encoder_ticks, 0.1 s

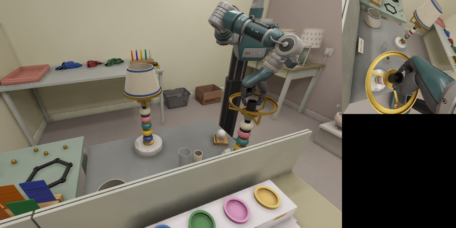R joints 111 17 -125 68 103 -95 143, 627 -134 348, 4 16 -99, -17 -97 -16, 19, tips 14 23 124, 14 69 126, 7 45 63, -10 42 56, -22 42 51. Torso joints 752. Base. Camera 1249 -399 659, -85 -8 -52, -9 100 -1
3310,2237,630,2819,3219,967,3670,19,14,23,124,14,69,126,7,45,63,-10,42,56,-22,42,51,752,0,0,2048

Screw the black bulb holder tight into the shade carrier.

3269,2192,634,2671,3340,876,3903,4,17,39,120,17,50,121,7,45,63,-10,42,57,-21,42,51,752,0,0,2048
